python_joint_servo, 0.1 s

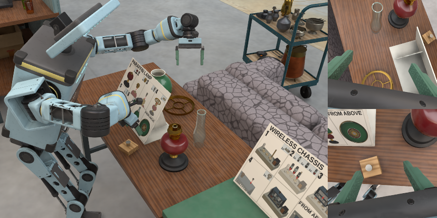R joints 129 34 -117 133 -110 52 55, 384 -68 179, 24 31 -92, 77 -64 -1, 80. L joints 100 33 -41 62 88 -106 125, 617 265 354, 8 -53 -85, -99 -14 -1, 110. Torso joints 454. Base. Camera 648 -1367 1257, -8 80 -59, 99 11 1
right.servo_j([2.250, 0.600, -2.050, 2.314, -1.917, 0.905, 0.957])
right.gripper.move(0.080)
left.servo_j([1.752, 0.584, -0.707, 1.080, 1.537, -1.847, 2.188])
left.gripper.move(0.110)
torso.move(0.454)
base.move(0.000, 0.000, 0.000)

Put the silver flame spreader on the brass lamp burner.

right.servo_j([2.209, 0.650, -2.120, 2.338, -1.959, 0.742, 0.635])
left.servo_j([1.756, 0.584, -0.706, 1.082, 1.538, -1.849, 2.190])
